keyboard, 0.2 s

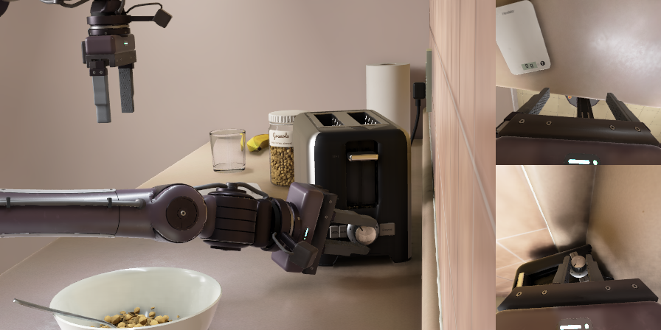R 143 306 1013, 86 26 44, -29 96 -1, 29. L -221 145 1237, 0 100 0, -15 0 -99, 110. Camera 359, -1 19 98, 100 4 0

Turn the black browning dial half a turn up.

R> x5
